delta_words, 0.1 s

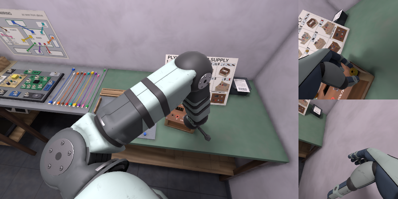R 520 215 -184, 0 100 0, 69 0 73, 81, tips 13 -10 103, 18 89 104, 3 90 105, -11 90 102. L 243 668 351, 0 100 3, -64 2 -77, 12, tips 11 -22 104, 15 -57 106, 6 -37 61, -8 -35 55. Base. Head 43 52. Camera 764, 0 79 62, 100 0 0

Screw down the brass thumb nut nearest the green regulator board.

R right 0 L right 0 close 12t503490498i499511498m500500500r500500499 B500500500
